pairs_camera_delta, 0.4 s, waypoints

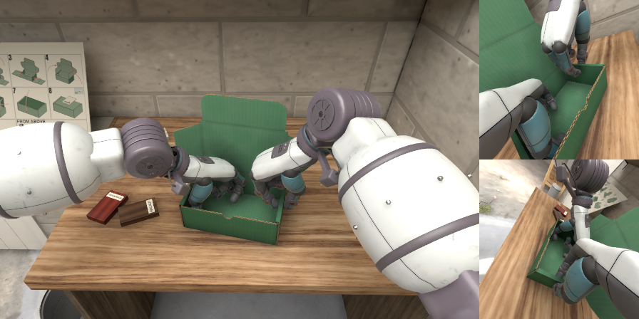R 86 90 655, 19 71 68, -91 -13 38, 1, tips 20 41 152, 25 69 152, 9 56 79. L -42 114 716, 10 80 59, -74 46 -49, 37, tips 23 -17 137, 23 -95 141, 8 -54 93. Base. Camera 1379, -1 -76 -65

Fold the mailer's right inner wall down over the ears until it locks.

R: position x=+3 y=-26 z=-24 rotation rx=-0.9 ry=+0.0 rz=+8.8 grip=+3 thumb thumb_x=+0 thumb_y=-3 thumb_z=+0 index index_x=-1 index_y=+3 index_z=+0 middle middle_x=+0 middle_y=+0 middle_z=+2 | L: position x=-2 y=+16 z=+10 rotation rx=-1.6 ry=-1.5 rz=+1.5 grip=+6 thumb thumb_x=+1 thumb_y=+2 thumb_z=+0 index index_x=-2 index_y=-9 index_z=+3 middle middle_x=+0 middle_y=+0 middle_z=+1 | base forward=+0 left=+0 turn_left=+0.0
